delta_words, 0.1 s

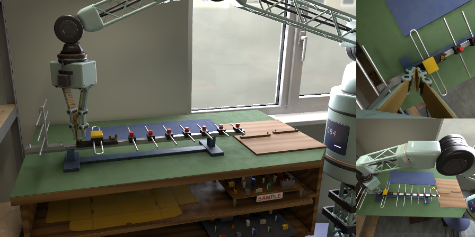R -330 384 1088, 0 100 0, 94 0 -35, 3. Base. Camera 1293, 0 29 96, 100 0 0

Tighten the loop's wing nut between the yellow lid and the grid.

R near 1 cw 21 close 3 B500500500
